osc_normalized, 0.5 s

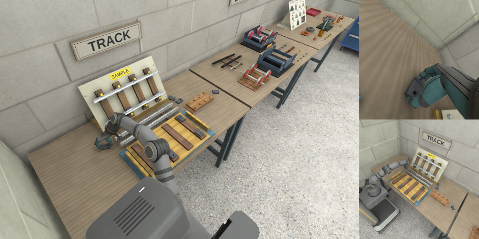R 604 13 13, 0 1 -100, 47 88 1, 43, tips 13 11 104, 18 66 105, 4 67 105. Base. Camera -125 190 969, 46 -49 -74, -69 -72 4

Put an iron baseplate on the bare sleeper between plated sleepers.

[-0.003, -0.006, 0.121, 0.000, 0.000, 0.000, 0.31, 0.001, 0.008, -0.002, 0.004, -0.014, -0.007, -0.001, -0.017, -0.003, 0.000, 0.000, 0.000]
